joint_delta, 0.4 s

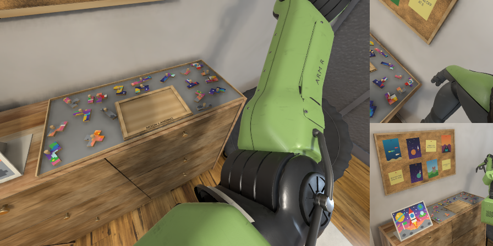R joints 127 53 22 -111 -53, 402 -646 337, 1 0 -100, 100 0 1, 96, tips 15 -12 123, 23 106 124, 6 106 125, -10 40 66. Torso joints 630. Base. Head -40 52. Camera 103 -50 428, 47 -39 -79, -64 -77 0

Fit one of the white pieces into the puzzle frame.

R498498500499501500t500500500i499500500m499500500r500500500 B500500501
